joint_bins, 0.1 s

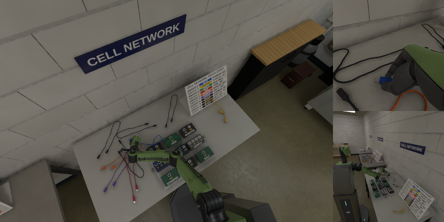R joints 13 50 74 -89 128, 433 -666 880, 36 -35 -87, -65 -76 4, 2, tips 16 35 124, 16 60 125, 7 44 64, -10 42 57. Torso joints 711. Base. Camera 270 -300 2116, -12 -40 -91, -97 25 2

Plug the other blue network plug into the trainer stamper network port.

128 131 135 122 124 0 128 128 128 128 128 128 128 128 128 128 128 128 128 128 128 128
